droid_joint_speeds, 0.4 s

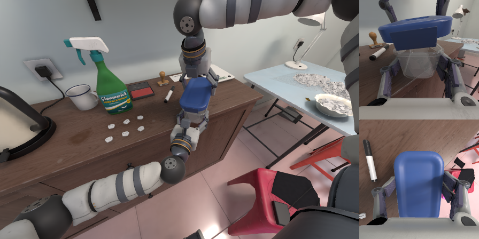R joints 153 38 52 101 -79 -86 -83, 463 -277 104, 16 -33 -93, -73 -68 12, 97. L joints 73 1 88 100 -33 53 83, 414 -235 27, 71 -71 -3, -71 -71 0, 78. Torso joints 386. Camera 132 -35 348, 63 -30 -72, -44 -90 0

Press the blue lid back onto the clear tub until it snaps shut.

[-0.07, 0.00, -0.06, 0.06, -0.07, 0.10, 0.07, 0.27, 0.00, 0.00, 0.00, 0.00, 0.00, 0.00, 0.00, 0.43, 0.000]
